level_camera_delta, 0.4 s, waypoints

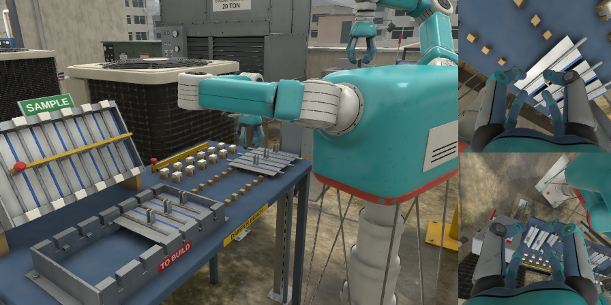R 454 92 1194, -1 100 0, -82 0 -57, 40, tips 0 -27 123, 26 0 123, 0 26 123, -26 0 123. L 69 369 1114, 0 100 -1, -83 0 56, 39, tips 0 27 124, 26 0 123, 0 -26 123, -26 0 123. Base. Camera 488, 0 34 94, 100 1 0

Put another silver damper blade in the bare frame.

R500500500500500500501t500500500i500500500m500500500r500500500 L528539539501500500501t500500500i500500500m500500500r500500500 B500500500
